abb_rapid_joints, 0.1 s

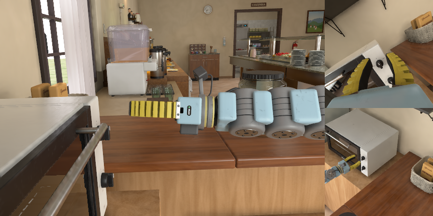R joints 18 2 -1 20 -54 4 -112, 744 -142 173, 99 -13 4, -12 -96 -26, 40. Torso joints 508. Camera 693 406 303, -1 -97 -23, -100 1 -3
MoveAbsJ [17.6,1.8,-0.6,19.9,-54.3,4.1,-111.9], vmax, fine, tool0;
g_MoveTo 40.4;
Set_torso [508.4];

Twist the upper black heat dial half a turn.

MoveAbsJ [11.5,2.1,5.6,19.7,-55.8,4.5,-109.5], vmax, fine, tool0;
g_MoveTo 39.5;
